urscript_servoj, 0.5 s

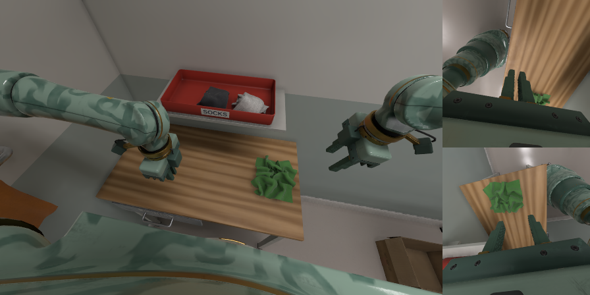R joints 116 55 -125 122 113 -72 -9, 385 -233 1171, 8 13 -99, -100 -2 -9, 46. L joints 89 54 -108 138 103 -93 23, 280 200 1116, -1 0 -100, 100 -1 -1, 9. Torso joints 526. Base. Head 11 54. Camera 92 14 1554, 57 12 -81, 20 -98 0
servoj([2.0161, 0.9678, -2.1891, 2.1326, 1.9740, -1.2637, -0.1571]) # right
rq_move(149) # right
servoj([1.5620, 0.9413, -1.8872, 2.4117, 1.7929, -1.6223, 0.4063]) # left
rq_move(235) # left
set_torso([0.526])
set_base([0.000, 0.000, 0.0000])
set_head([0.1994, 0.9488])

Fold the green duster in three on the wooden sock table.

servoj([2.0059, 0.9875, -2.1863, 2.1451, 2.0566, -1.3224, -0.1423]) # right
servoj([1.5575, 0.9402, -1.8886, 2.4096, 1.7868, -1.6204, 0.4059]) # left
rq_move(234) # left
set_torso([0.528])
